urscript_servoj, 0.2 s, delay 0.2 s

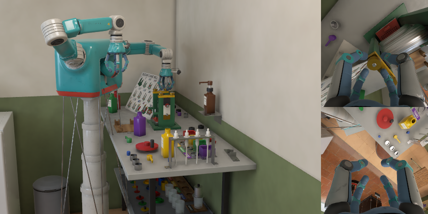R joints 105 99 -79 128 119 -95 113, 305 -352 418, -1 0 -100, 48 -88 0, 41, tips 0 -27 124, 27 0 123, 0 27 123, -27 0 123. L joints 46 83 -49 127 -93 86 2, 346 355 221, -1 0 -100, 61 -79 0, 40, tips 0 27 123, 27 0 123, 0 -27 123, -27 0 123. Torso joints 592. Base. Camera 1047 -2141 646, -28 94 -21, 96 28 0
servoj([1.8290, 1.7305, -1.3828, 2.2367, 2.0803, -1.6651, 1.9693]) # right
rq_move(173) # right
set_thumb([0.000, -0.027, 0.124]) # right
set_index([0.027, 0.000, 0.123]) # right
set_middle([0.000, 0.027, 0.123]) # right
set_ring([-0.027, 0.000, 0.123]) # right
servoj([0.8048, 1.4489, -0.8532, 2.2159, -1.6273, 1.5001, 0.0333]) # left
rq_move(173) # left
set_thumb([0.000, 0.027, 0.123]) # left
set_index([0.027, 0.000, 0.123]) # left
set_middle([0.000, -0.027, 0.123]) # left
set_ring([-0.027, 0.000, 0.123]) # left
set_torso([0.592])
set_base([0.000, 0.000, 0.0000])

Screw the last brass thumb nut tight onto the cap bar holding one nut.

servoj([1.8303, 1.7297, -1.3821, 2.2355, 2.0815, -1.6667, 1.9696]) # right
set_thumb([0.000, -0.028, 0.124]) # right
set_index([0.026, 0.000, 0.124]) # right
servoj([0.8074, 1.4499, -0.8571, 2.2172, -1.6299, 1.4964, 0.9439]) # left
rq_move(172) # left
set_middle([0.000, -0.028, 0.123]) # left
set_ring([-0.028, 0.000, 0.123]) # left
set_base([0.000, 0.000, 0.0005])
